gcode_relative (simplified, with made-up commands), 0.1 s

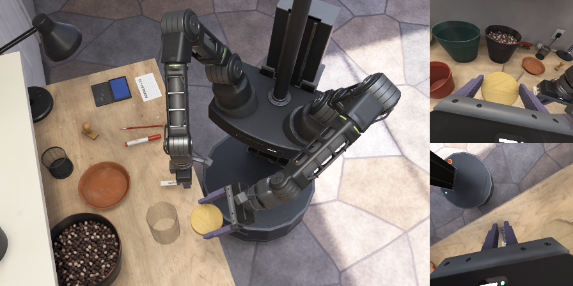R 447 -150 47, 0 4 -100, 88 47 2, 17. L 586 -6 218, 44 -65 -62, -83 -56 0, 92. Camera 938 181 1365, -44 -21 -87, -44 90 1

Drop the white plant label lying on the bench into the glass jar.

T1 G91 G1 X9.7 Y1.2 Z13.4 A2.7 B0.5 C-2.9 S13.6
T2 G91 G1 X0.0 Y0.0 Z0.0 A0.0 B0.0 C0.0 S82.5
